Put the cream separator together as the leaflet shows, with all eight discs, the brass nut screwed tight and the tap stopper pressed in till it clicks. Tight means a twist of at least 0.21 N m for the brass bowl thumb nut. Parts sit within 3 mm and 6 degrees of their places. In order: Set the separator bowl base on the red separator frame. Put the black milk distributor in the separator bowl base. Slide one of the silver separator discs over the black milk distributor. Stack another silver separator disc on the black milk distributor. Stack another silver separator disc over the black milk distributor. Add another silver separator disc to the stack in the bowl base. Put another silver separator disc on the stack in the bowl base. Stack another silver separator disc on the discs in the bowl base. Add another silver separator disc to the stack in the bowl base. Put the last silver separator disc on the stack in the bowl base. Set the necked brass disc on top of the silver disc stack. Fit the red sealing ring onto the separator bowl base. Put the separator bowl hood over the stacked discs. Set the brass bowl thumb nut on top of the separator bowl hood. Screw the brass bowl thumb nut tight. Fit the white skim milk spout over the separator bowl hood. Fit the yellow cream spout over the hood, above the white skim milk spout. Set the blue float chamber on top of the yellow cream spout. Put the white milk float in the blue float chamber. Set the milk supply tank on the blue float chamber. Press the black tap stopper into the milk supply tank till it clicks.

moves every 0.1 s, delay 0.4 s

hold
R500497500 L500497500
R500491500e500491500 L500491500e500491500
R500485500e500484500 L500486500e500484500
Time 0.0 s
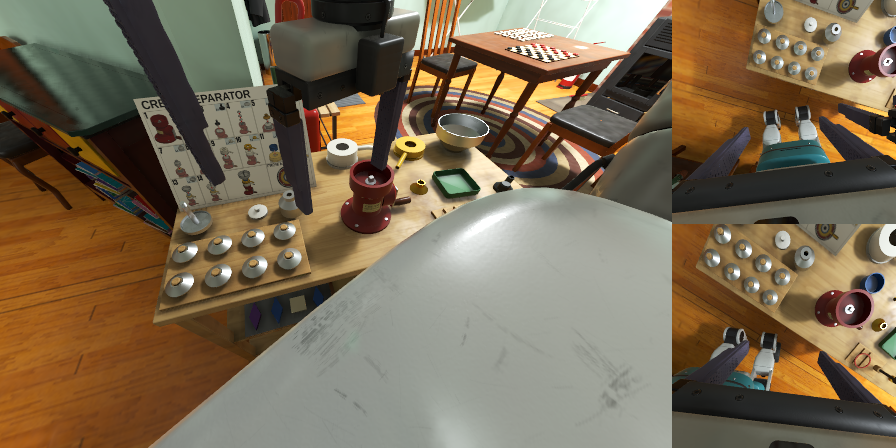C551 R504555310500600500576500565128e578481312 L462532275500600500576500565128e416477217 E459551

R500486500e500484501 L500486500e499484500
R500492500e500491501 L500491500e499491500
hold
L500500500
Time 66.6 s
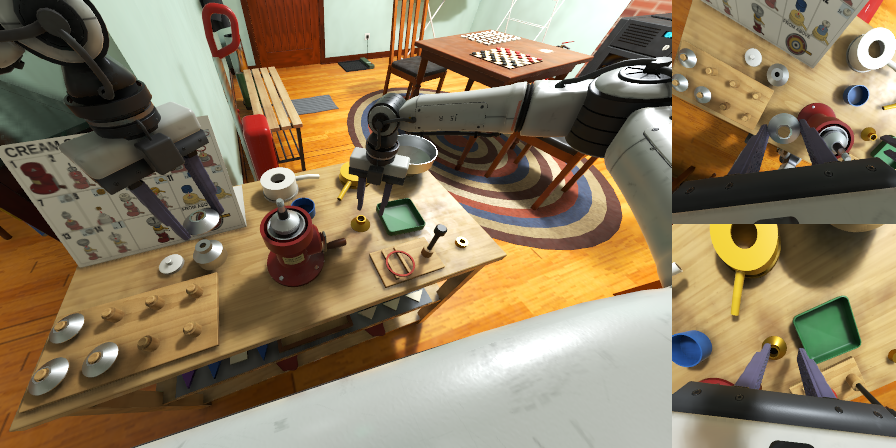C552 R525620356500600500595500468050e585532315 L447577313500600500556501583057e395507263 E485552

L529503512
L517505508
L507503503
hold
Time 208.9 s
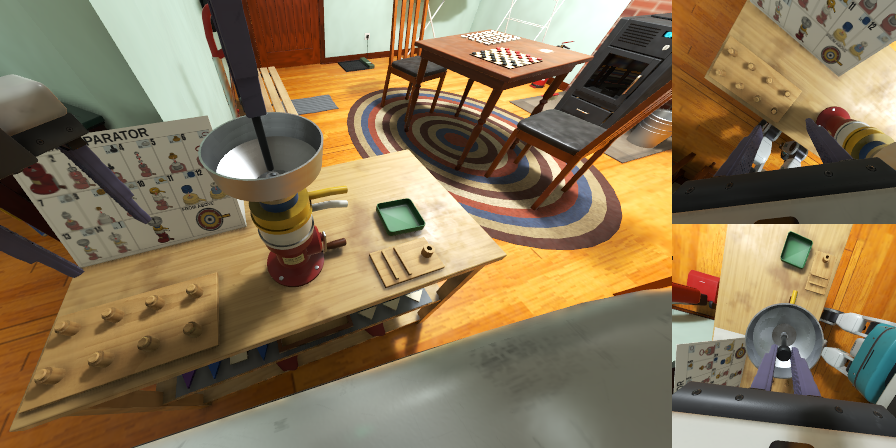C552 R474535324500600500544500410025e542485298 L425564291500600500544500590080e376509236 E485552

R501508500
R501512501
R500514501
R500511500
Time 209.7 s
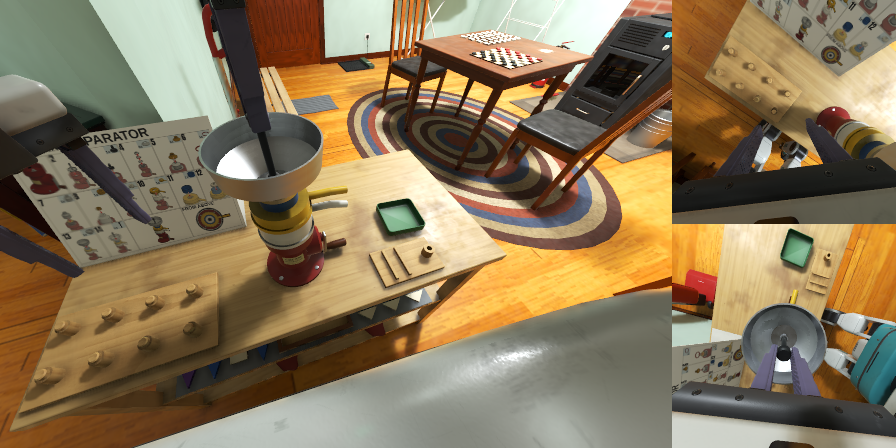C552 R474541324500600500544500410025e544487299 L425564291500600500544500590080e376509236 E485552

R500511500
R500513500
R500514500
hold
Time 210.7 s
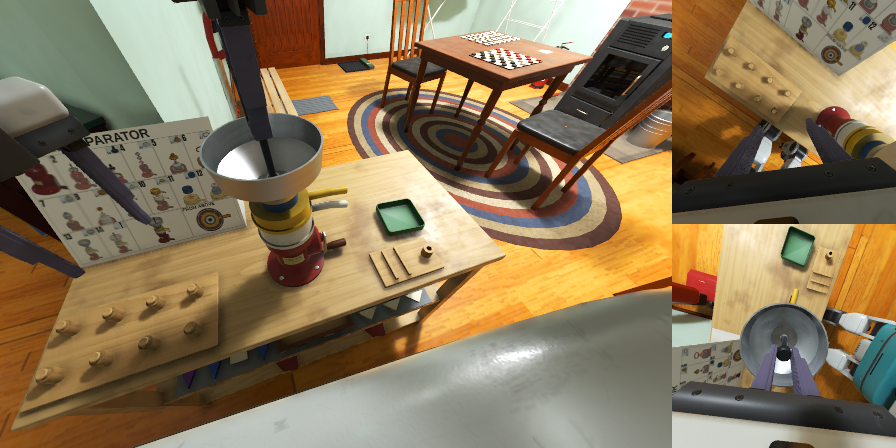C552 R474543324499600501544501410025e545486300 L425564291500600500544500590080e375509237 E485552

R500496500
R500495500
R500496499
hold
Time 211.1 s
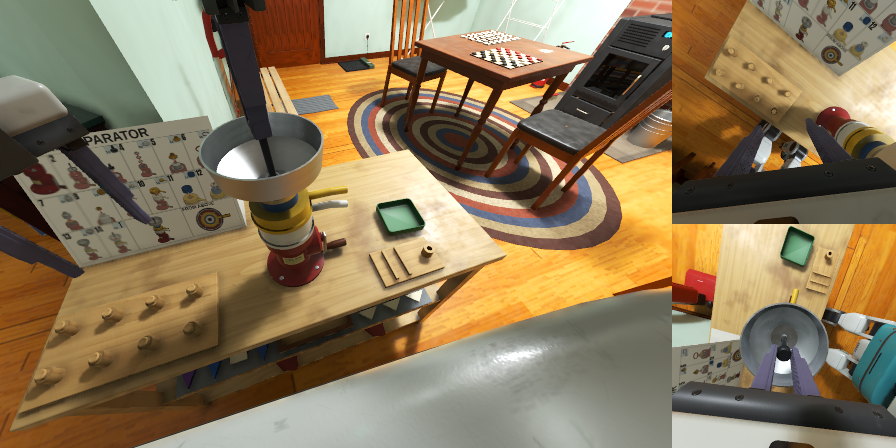C552 R474543324500600500544500410025e544486299 L425564291500600500544500590080e376509236 E485552

hold
R500500500
R500503500
hold
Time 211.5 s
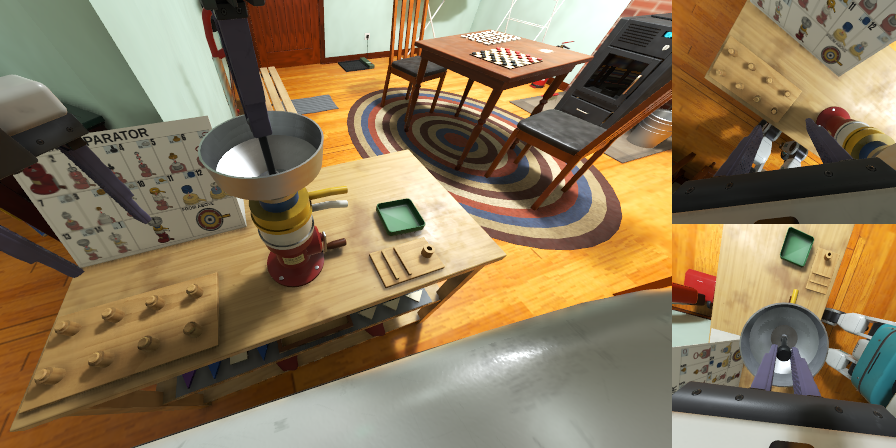C552 R474542324500600500544500410025e544486299 L425564291500600500544500590080e376509236 E485552

hold
R500500500500500500540
R500500500500500500540
R500500500500500500540
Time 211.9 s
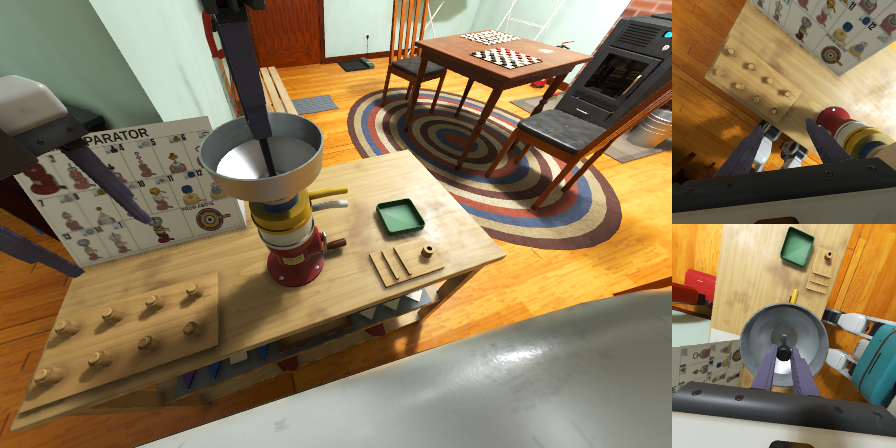C552 R474543324500600500544500410025e544487299 L425564291500600500544500590080e376509236 E485552

R500500500500500500540
R500500500500500500521
hold
hold
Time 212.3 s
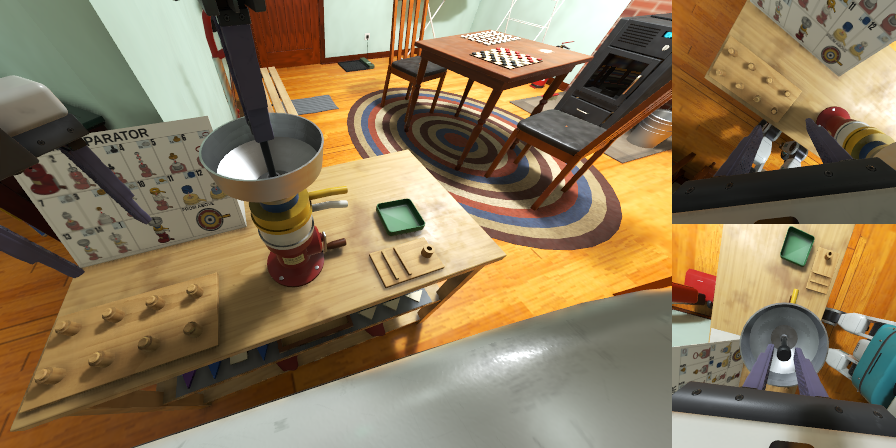C552 R474543324500600500544500410059e544487299 L425564291500600500544500590080e376509237 E485552

hold
R501499500
R505491499
R511482498
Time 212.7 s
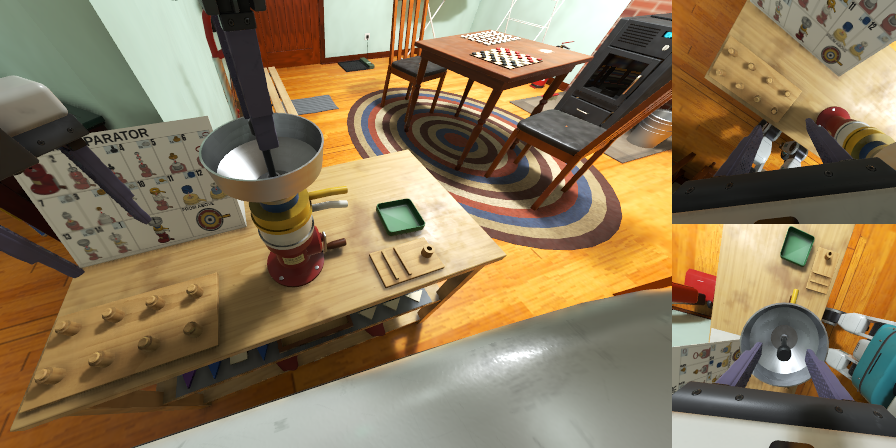C552 R474543324500600500544500410080e544487299 L425564291500600500544500590080e376509236 E485552

R524480495
R536483493
R544489492
R547495491e546494494
R548499491
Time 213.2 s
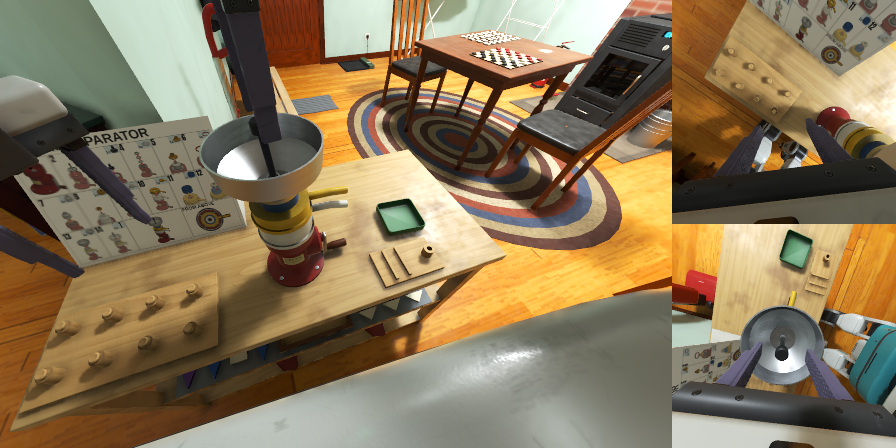C552 R477538323500600500544500410080e546485299 L425564291500600500544500590080e376509236 E485552

R548502491
R548505491
R547508491
R545511492e541511489
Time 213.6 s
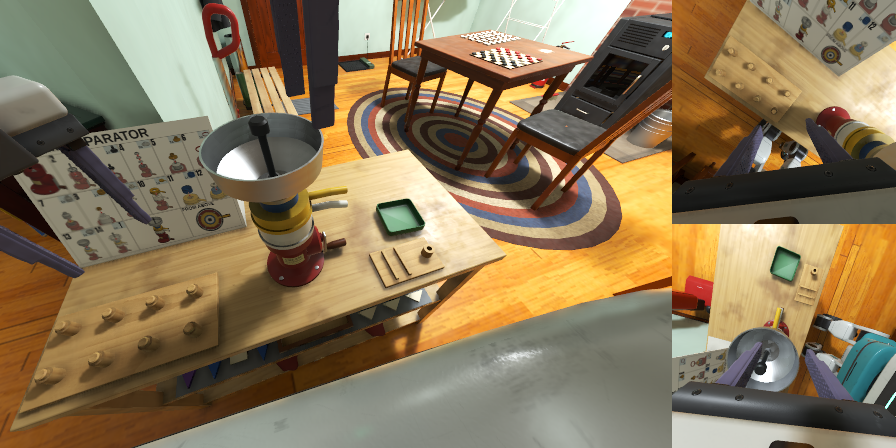C552 R495533320499600501544501410080e565482297 L425564291500600500544500590080e376509236 E485552

R541514493
R530515494
R518515496
R508510498
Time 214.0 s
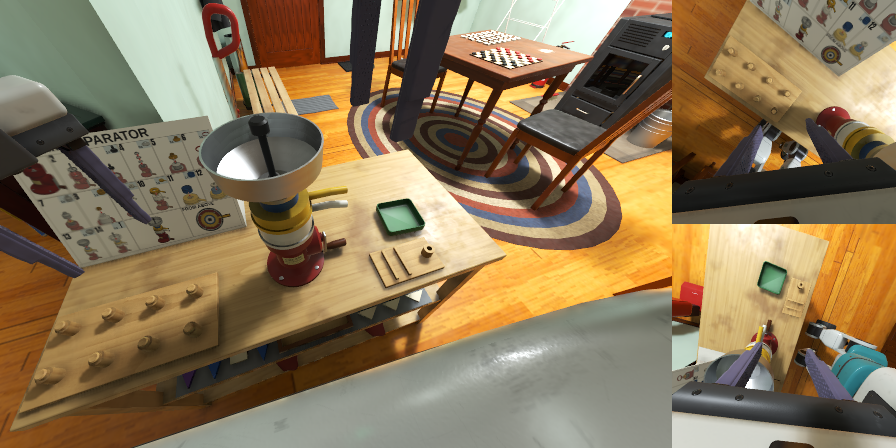C552 R518536315499600501544501410080e591486292 L425564291500600500544500590080e376509236 E485552

hold
hold
hold
hold
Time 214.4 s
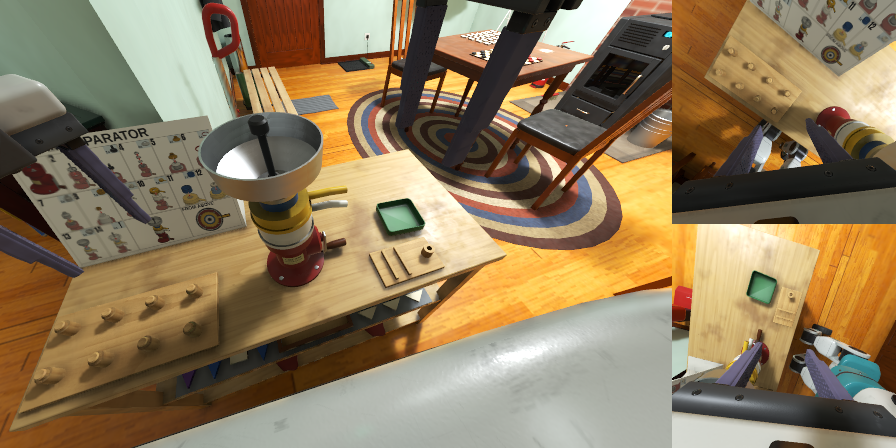C552 R530542313499600500544501410080e600491290 L425564291500600500544500590080e376509236 E485552

hold
hold
hold
hold
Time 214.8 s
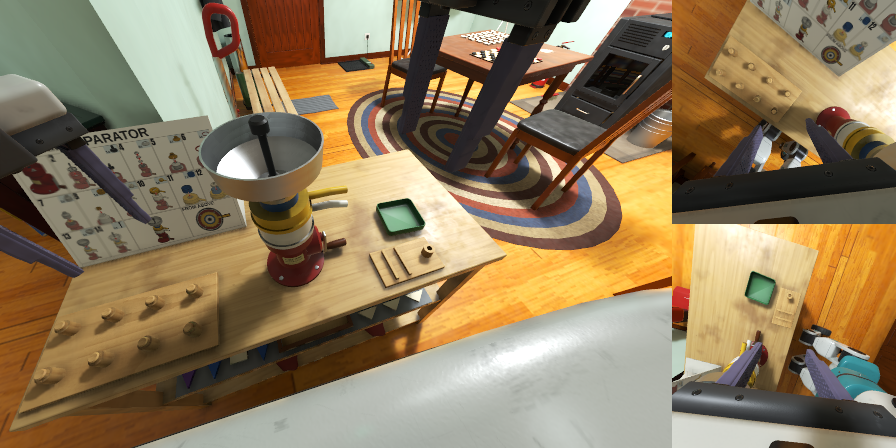C552 R530542313500600500544500410080e600491290 L425564291500600500544500590080e376509236 E485552

hold
hold
hold
hold
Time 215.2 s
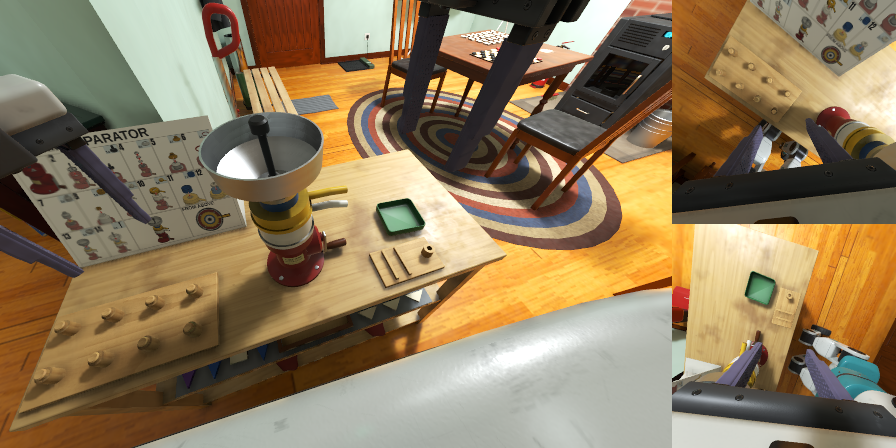C552 R530542313500600500544500410080e600491290 L425564291500600500544500590080e376509236 E485552

done
